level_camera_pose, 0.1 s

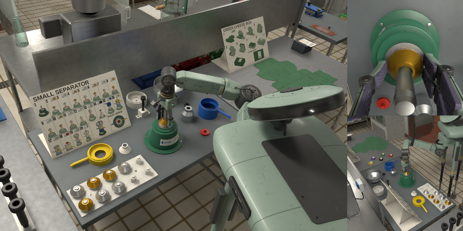R 34 989 1121, 0 100 0, -61 0 79, 56. Base. Camera 1130, 5 65 76, 100 -8 0
R509747530500600500439500579056 B500500500

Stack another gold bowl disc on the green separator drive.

R509748530500600500439500579072
